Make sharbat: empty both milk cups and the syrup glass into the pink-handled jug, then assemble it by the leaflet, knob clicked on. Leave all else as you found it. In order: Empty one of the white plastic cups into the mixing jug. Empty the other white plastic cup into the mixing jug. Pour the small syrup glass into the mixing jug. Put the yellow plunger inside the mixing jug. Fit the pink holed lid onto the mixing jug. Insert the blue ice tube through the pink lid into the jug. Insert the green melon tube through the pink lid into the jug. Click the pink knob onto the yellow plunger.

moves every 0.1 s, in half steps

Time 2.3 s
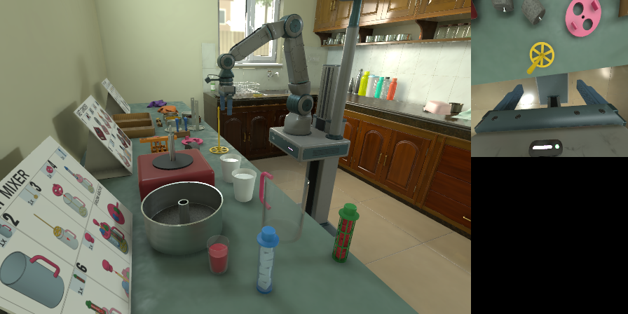C523 R486567555501600500467500595110e560468580

hold
R505496502
R512492504500502500500
R524492508
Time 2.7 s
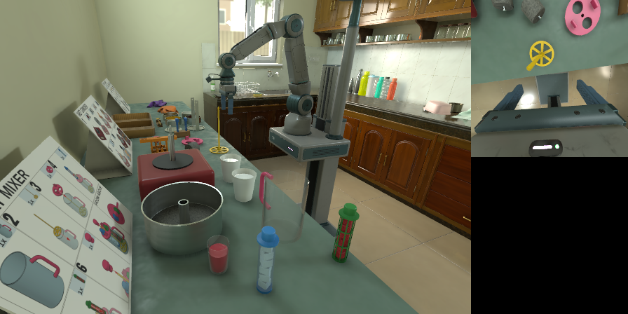C523 R488566556501600500468500595110e562468581

R536496513
R544498516
R548502517
R543504515
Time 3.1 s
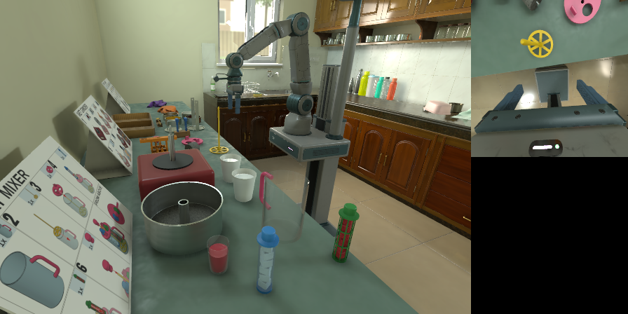C523 R497566559500600500468500595110e569466584

R533508510500498500500
R519506506
hold
hold
hold
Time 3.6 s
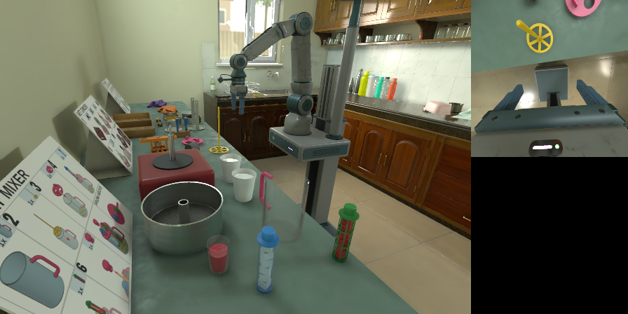C523 R500567560500600500467500595110e573465586

B496500504
B487500516
R503500501 B474499533
R506498500 B461498550
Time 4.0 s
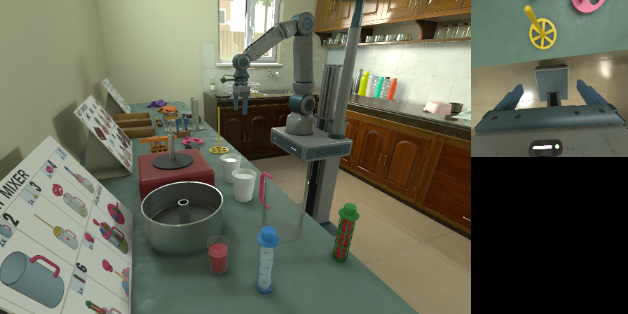C523 R504567559501600500465500594110e578465587

B450497561
B443497568
B440496572
R500500500 B440496573
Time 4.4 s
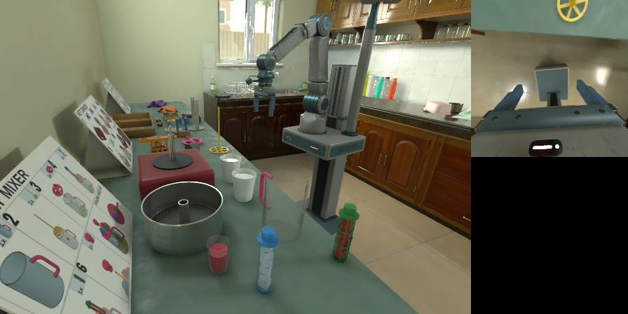C523 R536567550500600500446500584110e601465592

B443496570
B450497560
B459498549
B470499534
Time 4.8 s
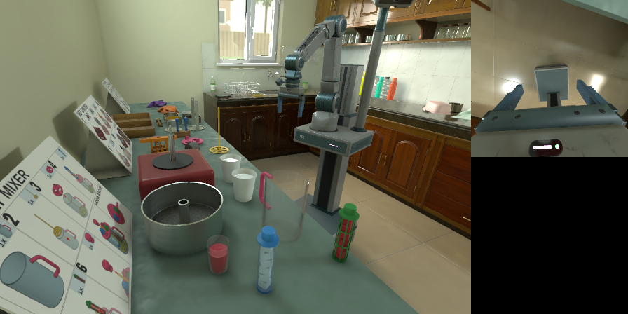C523 R566567548500600500432500573110e621465601

B483499519
B498499510
R496502499 B514500515
B529500533
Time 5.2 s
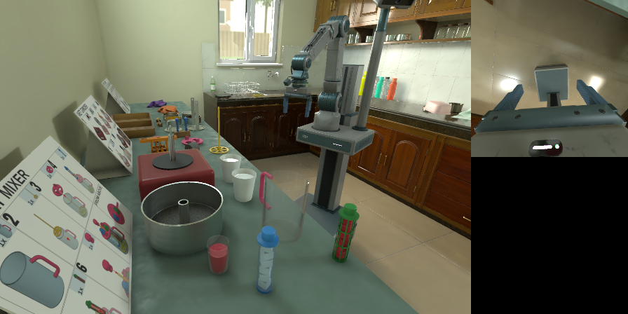C523 R571566548500600500429500571110e624465602

B541501552
R501500496 B551503565
B557504573
B558504573
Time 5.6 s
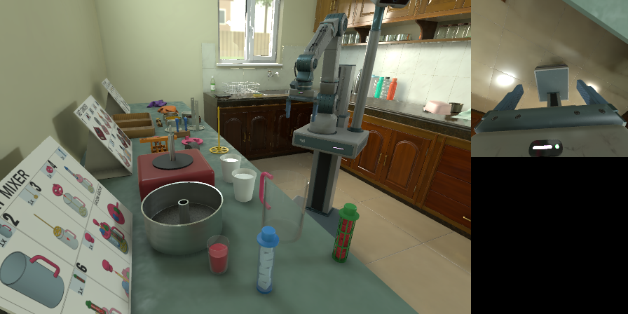C523 R571567520500600500418500557110e614465584

B555503567
B548503559
B538502547
R501500502 B524501530
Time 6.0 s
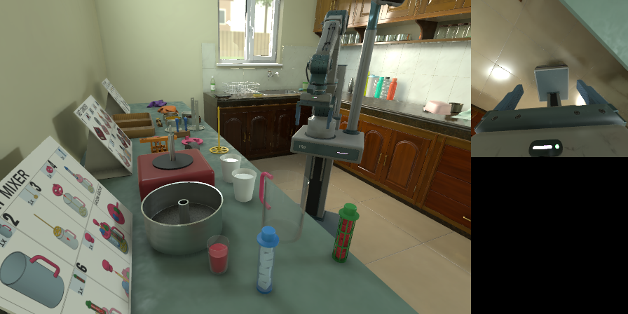C523 R577567493500600500409500542110e608465564

B511501510
R498498505 B507501493
B514500478
B525500464
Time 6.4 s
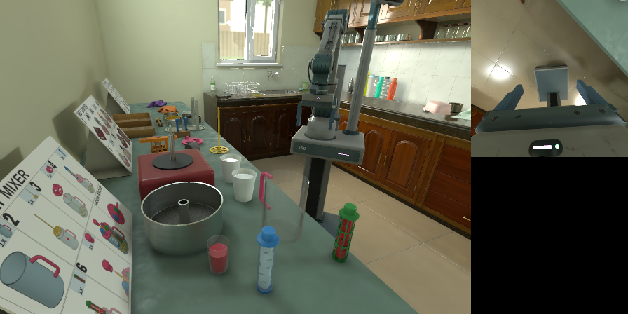C523 R575566489500600500409500542110e606465559

B536499453
R497502499 B544498443
B551497433
B557497427
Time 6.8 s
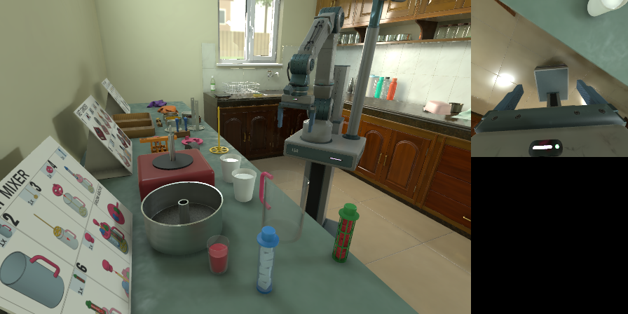C523 R552567482500600500417500556110e594465546

R498500501 B561496423
B563496419
B562495418
B561495422
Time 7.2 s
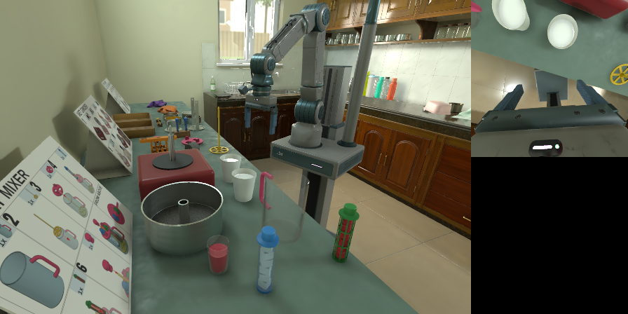C523 R517567477500600500432500573110e572465530

B557496427
B552496436
B545497443
B536498454
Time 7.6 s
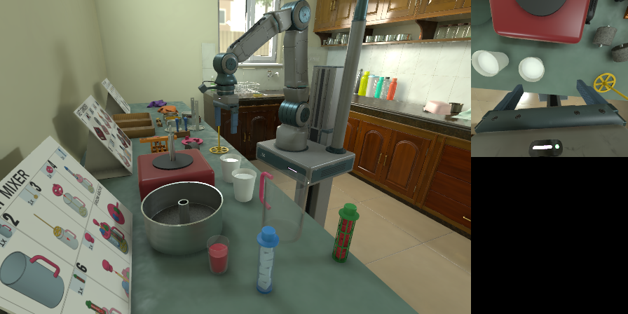C523 R486567480501600500447500585110e551465521

B527498468
B517499481
R502498499 B507499493
hold
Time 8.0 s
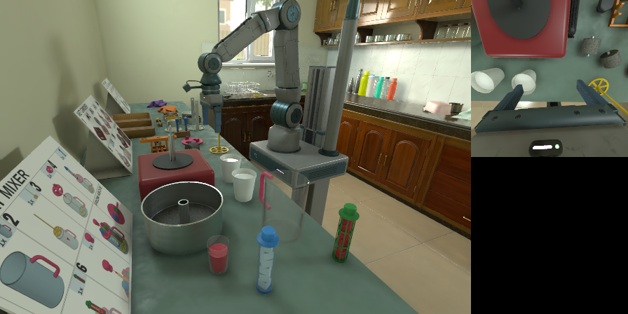C523 R475567482501600500453500588110e543465519

R504498499
hold
hold
hold
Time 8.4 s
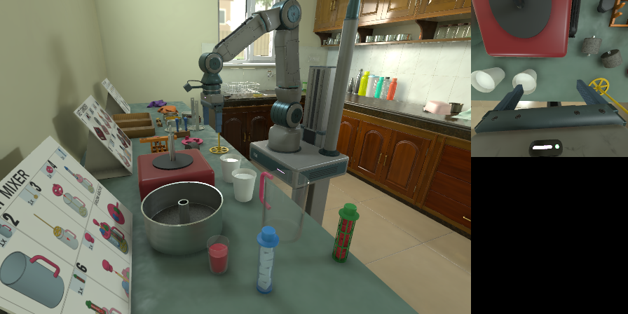C523 R476567482500600500453500588110e544465519

R502498499 B500500500
R505492496498506501500
R512484492499514503500
R524476483498528505500
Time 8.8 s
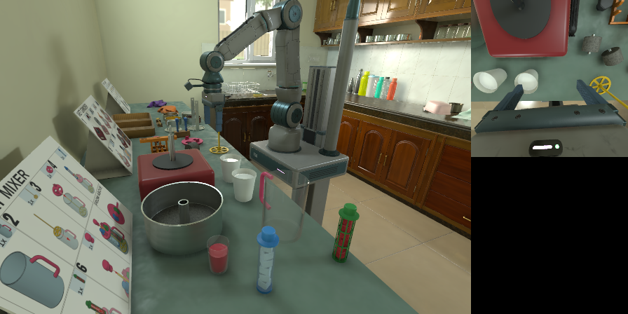C523 R477565481500600499457500590110e545465520

R534472475498538507500
R542474468497548510500
R547482464498552511500
R549498464500554511500
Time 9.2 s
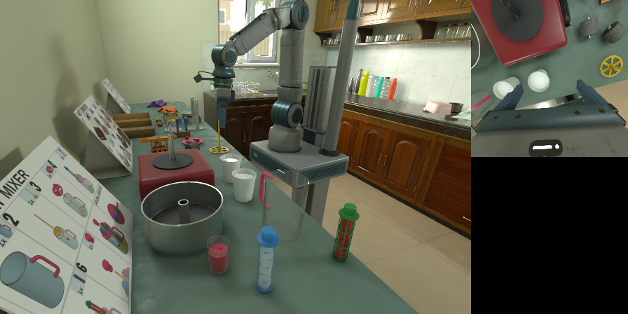C523 R486560475493600499488500599110e553464525

R549512464500552511500
R544524463500548511500
R541532466500544513500
R534542471504538518500
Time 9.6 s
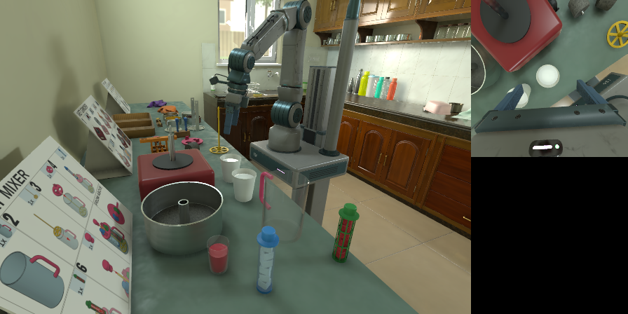C523 R495564468484599504523500597110e555464524

R529546475507532521500
R523548481509524526500
R515548488512518528500
R508546493512512528500
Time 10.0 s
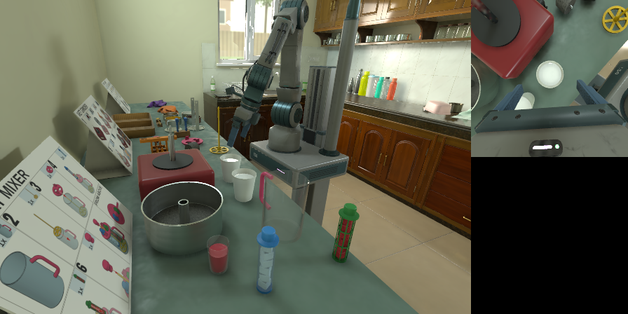C523 R500574464468594515541499591110e550465517

R502542495511508526500
R501532497507504519500
R502522499504500511500
R500512500502500506500
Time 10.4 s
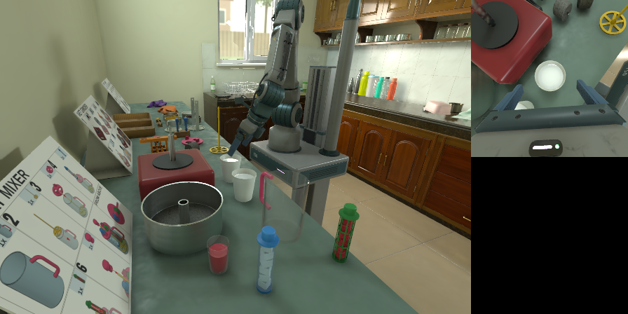C523 R501581463456587521544500590110e545466509

hold
R498502501
hold
hold
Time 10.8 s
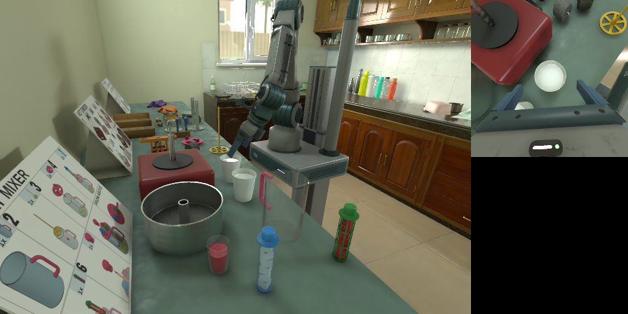C523 R500582463455587522544500590110e545466508

hold
R497510503
R492522507
R483540512
R477554514
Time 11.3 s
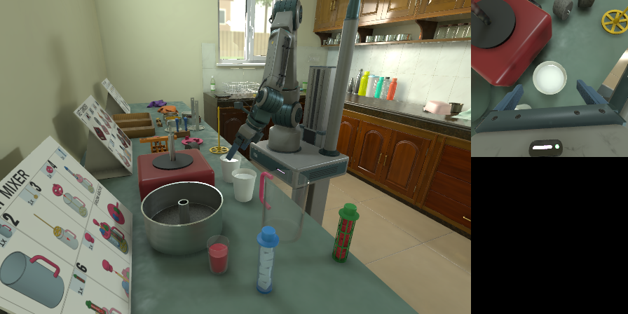C523 R499587465455587522544500590110e542467505

R476564515
R477564512
R481556511
R484544508
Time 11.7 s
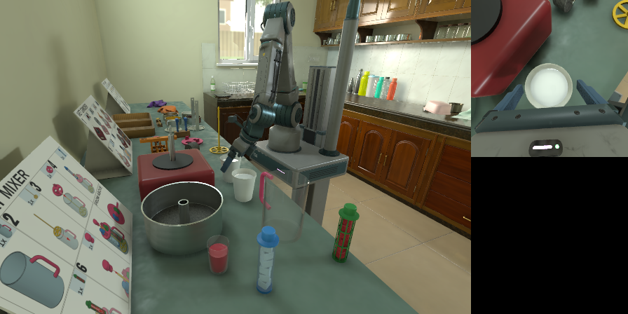C523 R494599467456587522544500590110e534472495

R489528506
R495514504501500502494
R498506501
R498504501500500500494
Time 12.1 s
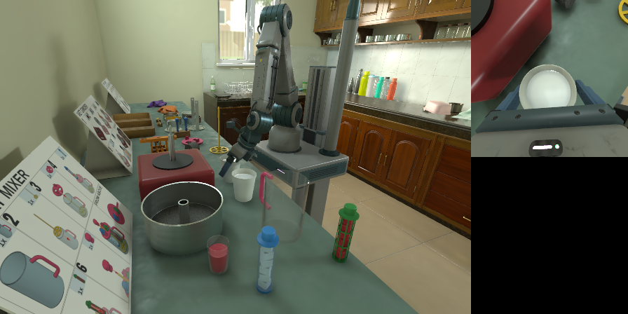C523 R492604468455586522544500590104e531474492

R498502501499500498494
R500500500500500500494
R500498500500500500494
R500500500500500500494
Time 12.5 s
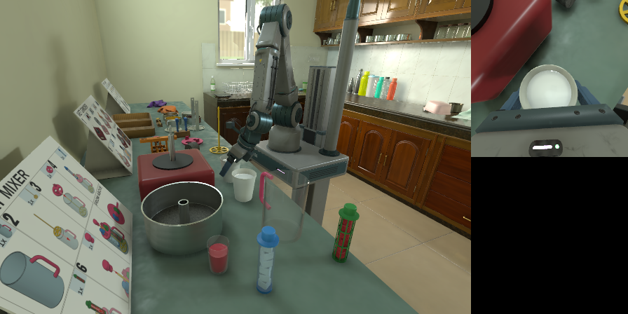C523 R492604468455587522544500590092e531474492

R500500500500500500494
R500500500500500500494
R500500500500500500494
R500500500500500500494
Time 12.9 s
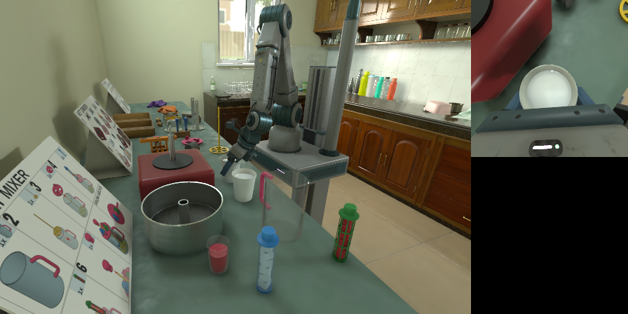C523 R492604468455587522544500590080e531474492

R500500500500500500494
R500500500500500500494
hold
R500500500500500500494
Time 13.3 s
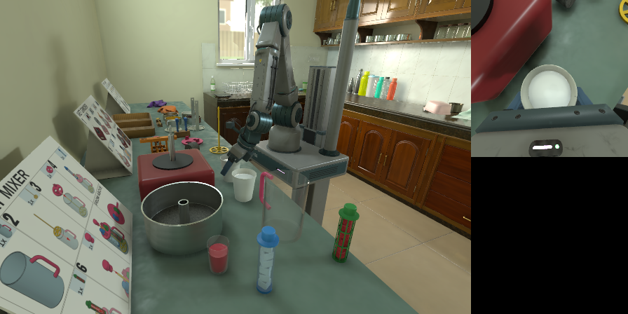C523 R492604468455587522544500590075e531474492

hold
hold
hold
R500500500500500500494
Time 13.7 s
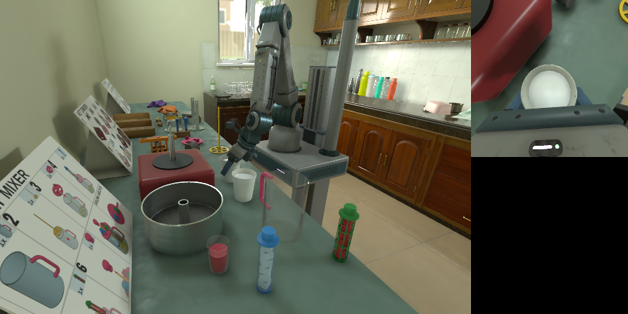C523 R492604468455587522544500590074e531474491

hold
hold
R500494500
R502486499
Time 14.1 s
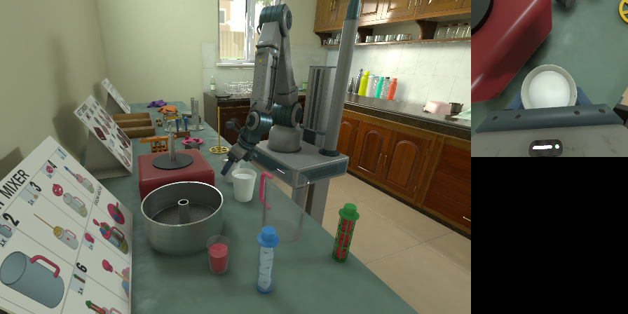C523 R492604468455587522544499590074e531474492

R508474497
R513460493500498500500
R524446485500496500500
R537436479500494500500
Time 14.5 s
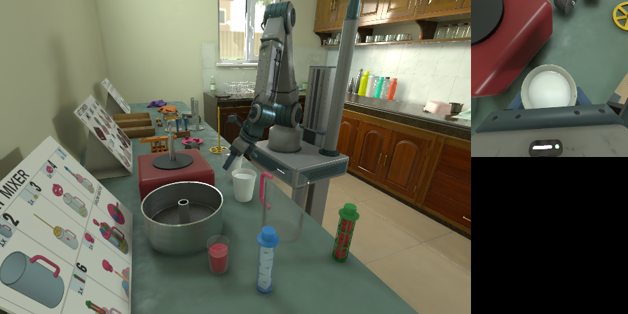C523 R495596466455587522543500590074e536470498

R551430469500494500500
R562426459500494500500
R573428449500494500500
R583432441500494500500
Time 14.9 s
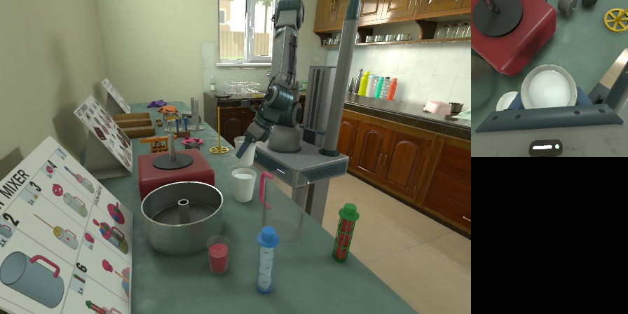C523 R507581458454587519538500592074e546466507

R589440433500494500500
R589444428
R587450423
R586454419499500498500
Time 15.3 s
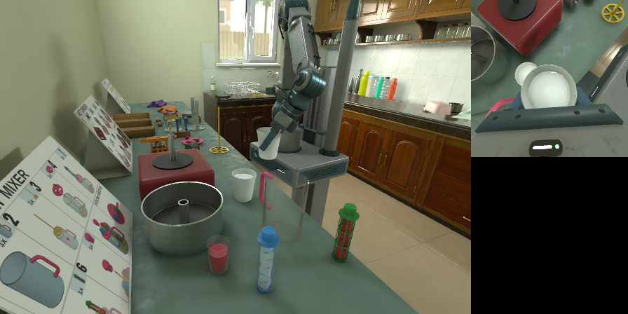C523 R526569444453587518536500593074e550467505

R582460412
R578464407499498496500
R571470401498498494500
R565476397495496491500
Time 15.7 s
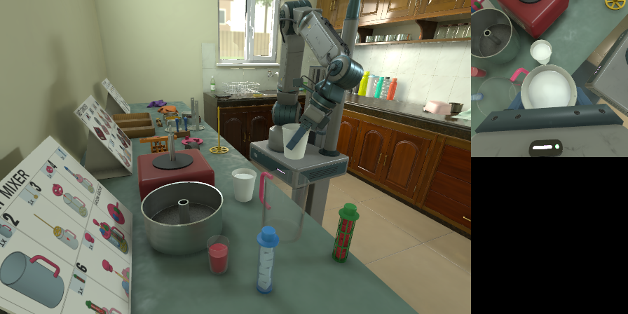C523 R543562425456588517535499594074e548471491

R553486392494492489500
R542494390495488487500
R529504395495486487500
R517508403495486487500
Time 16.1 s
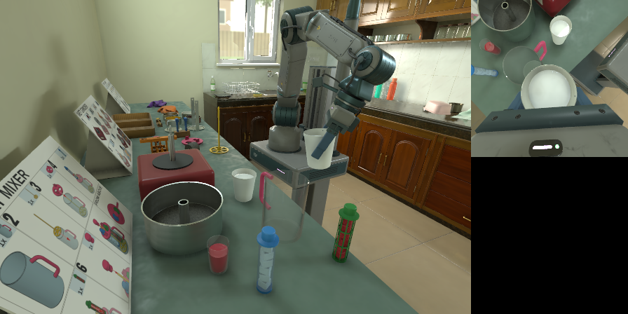C523 R553560402463592512528499596074e547479475

R505510422494488489500
R497510437495488491500e482530462
R491510456497490492500
R489508474498494494500
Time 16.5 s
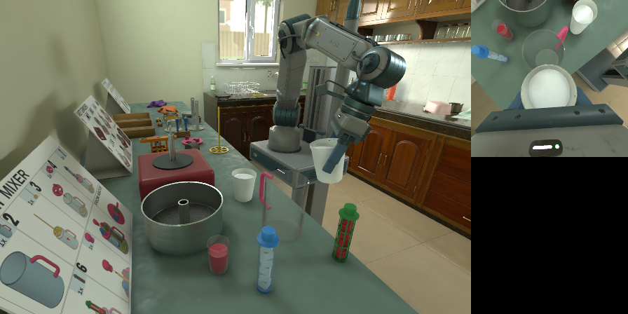C523 R553563389469595507520499598074e544486466

R492504488
hold
hold
hold
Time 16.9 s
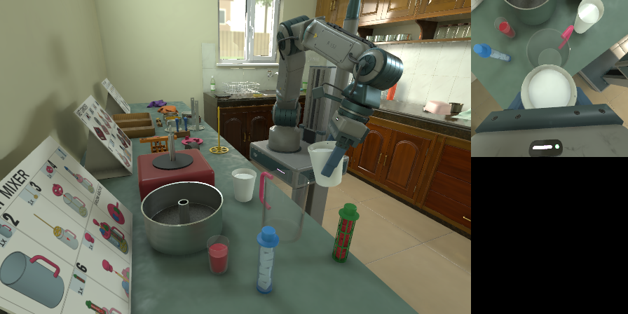C523 R552564387470595506519500598074e544486465

hold
hold
hold
hold
